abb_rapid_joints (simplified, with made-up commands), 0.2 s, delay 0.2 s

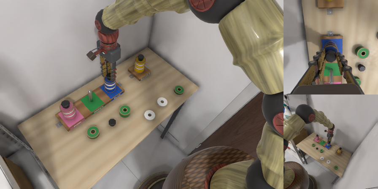R joints -19 29 28 76 0 46 85, 648 214 129, 0 0 -100, -92 -40 0, 31. Torso joints 255. Base. Camera 113 351 793, 48 -30 -82, -37 -92 12
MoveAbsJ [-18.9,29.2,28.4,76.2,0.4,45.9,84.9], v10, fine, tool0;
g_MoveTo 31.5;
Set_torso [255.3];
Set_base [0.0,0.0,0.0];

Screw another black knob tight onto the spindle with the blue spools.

MoveAbsJ [-18.8,29.5,28.2,76.0,0.6,46.4,131.6], v10, fine, tool0;
g_MoveTo 41.6;
Set_base [0.1,0.0,0.0];
